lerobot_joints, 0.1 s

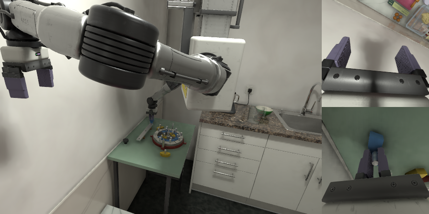R joints 13 58 -46 35 94 -47 -122, 277 -715 861, 0 0 -100, -99 13 0, 13. L joints 114 57 -101 95 103 -98 38, 525 358 1427, 0 0 -100, 0 100 0, 94. Torso joints 604. Base. Camera 183 814 1572, 1 -93 -36, -100 -3 6
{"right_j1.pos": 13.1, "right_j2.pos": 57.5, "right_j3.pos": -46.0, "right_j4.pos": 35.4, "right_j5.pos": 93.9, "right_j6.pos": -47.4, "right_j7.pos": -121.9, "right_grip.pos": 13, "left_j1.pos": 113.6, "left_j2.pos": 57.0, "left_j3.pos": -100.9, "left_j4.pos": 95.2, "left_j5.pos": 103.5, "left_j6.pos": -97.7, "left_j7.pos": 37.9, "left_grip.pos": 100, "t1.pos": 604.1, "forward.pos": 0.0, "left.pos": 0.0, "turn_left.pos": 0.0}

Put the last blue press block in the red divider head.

{"right_j1.pos": 11.8, "right_j2.pos": 59.5, "right_j3.pos": -46.1, "right_j4.pos": 39.0, "right_j5.pos": 93.7, "right_j6.pos": -47.3, "right_j7.pos": -119.5, "right_grip.pos": 0, "left_j1.pos": 113.5, "left_j2.pos": 57.0, "left_j3.pos": -100.9, "left_j4.pos": 95.3, "left_j5.pos": 103.5, "left_j6.pos": -97.7, "left_j7.pos": 38.0, "left_grip.pos": 100, "t1.pos": 604.2, "forward.pos": 0.0, "left.pos": 0.0, "turn_left.pos": 0.0}
